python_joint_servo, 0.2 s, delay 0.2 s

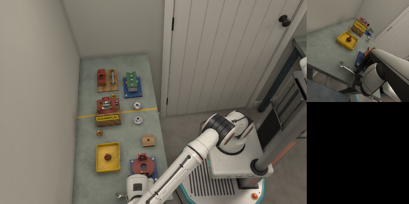R joints -42 38 65 -74 129 85, 570 307 29, 0 -2 -100, 1 -100 2, 0, tips 25 53 154, 26 80 158, 9 64 91, -14 60 82, -31 59 74. Torso joints 349. Base. Camera 503 617 1147, -2 -59 -81, -100 4 0
arm.servo_j([-0.738, 0.665, 1.132, -1.298, 2.250, 1.486])
arm.gripper.move(0.000)
arm.move_thumb(0.025, 0.053, 0.154)
arm.move_index(0.026, 0.080, 0.158)
arm.move_middle(0.009, 0.064, 0.091)
arm.move_ring(-0.014, 0.060, 0.082)
arm.move_little(-0.031, 0.059, 0.074)
torso.move(0.349)
base.move(0.000, 0.000, 0.000)

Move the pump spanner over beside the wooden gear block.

arm.servo_j([-0.740, 0.663, 1.102, -1.335, 2.301, 1.438])
arm.move_thumb(0.025, 0.061, 0.150)
arm.move_index(0.028, 0.070, 0.152)
arm.move_middle(0.009, 0.064, 0.089)
arm.move_ring(-0.015, 0.061, 0.080)
arm.move_little(-0.031, 0.059, 0.072)
